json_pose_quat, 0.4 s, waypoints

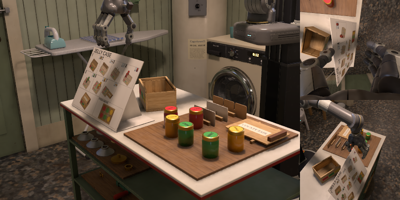R 811 148 346, 9 5 -99, 94 32 10, 93, tips 0 -59 176, 30 57 178, 0 57 178, -30 57 178. Base. Camera 1110 1615 610, -27 -91 -33, -95 29 -4
{"arm": {"position": [0.811, 0.148, 0.346], "rotation": [0.023, 0.583, 0.811, 0.046], "gripper": 0.093, "thumb": [0.000, -0.059, 0.176], "index": [0.030, 0.057, 0.178], "middle": [0.000, 0.057, 0.178], "ring": [-0.030, 0.057, 0.178]}, "base": [0.000, 0.000, 0.000]}

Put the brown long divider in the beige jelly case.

{"arm": {"position": [0.770, 0.150, 0.336], "gripper": 0.062, "thumb": [0.000, -0.042, 0.176], "index": [0.030, 0.039, 0.178], "middle": [0.000, 0.039, 0.178], "ring": [-0.030, 0.039, 0.178]}}
